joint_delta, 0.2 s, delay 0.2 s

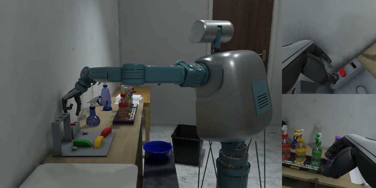R joints 68 32 -41 105 73 -55 27, 578 -28 950, -4 64 -77, 81 47 35, 32, tips 15 24 124, 21 70 125, 4 71 125. L joints 128 76 -119 78 68 -59 52, 575 613 874, 1 0 -100, -74 -68 0, 21, tips 15 -21 124, 15 -72 126, 6 -43 74. Torso joints 171. Base. Camera -521 1212 1225, 69 -69 -21, -71 -71 -2

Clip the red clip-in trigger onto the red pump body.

Rt500500500i500500500m500500500 L490498498499498510507501t500500500i500500500m500500500
